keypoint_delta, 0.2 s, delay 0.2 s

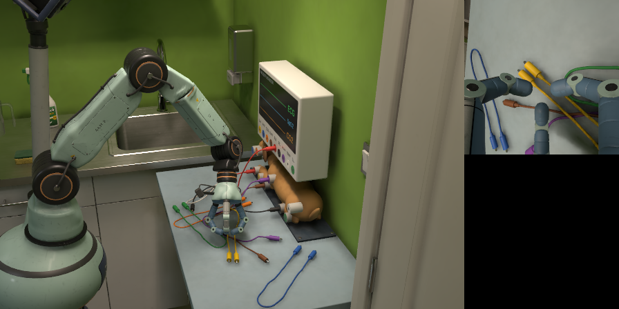R -21 837 1235, -1 79 -61, 1 61 79, 25, tips 0 -21 133, 17 10 133, -18 11 133. Camera 887, 0 43 90, 100 1 0

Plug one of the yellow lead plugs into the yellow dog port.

R500527472499503505499498497t500500500i500500500m499500499
